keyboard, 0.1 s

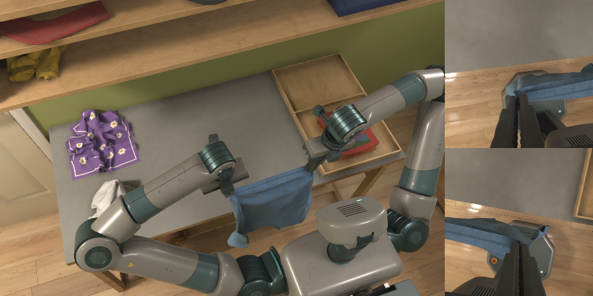R 263 1065 531, -15 99 2, 93 13 34, 3. L 10 1065 451, 11 99 10, 93 -14 33, 5. Base. Camera 2191, -1 87 49, 100 1 0

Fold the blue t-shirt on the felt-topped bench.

R> a1 f19 w3 x3 L> a1 f18 w3 k1 z2
